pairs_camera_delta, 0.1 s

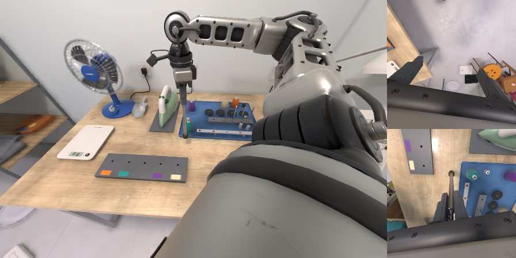R -37 -107 471, 0 71 71, -20 -69 69, 11. L -510 186 -10, 0 71 71, -63 55 -55, 110. Base. Head -51 45. Camera 520, 0 -71 -71

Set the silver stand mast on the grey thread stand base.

R: position x=-39 y=+16 z=-15 rotation rx=+0.0 ry=-6.7 rz=-6.3 grip=-11 | L: position x=+0 y=+0 z=+0
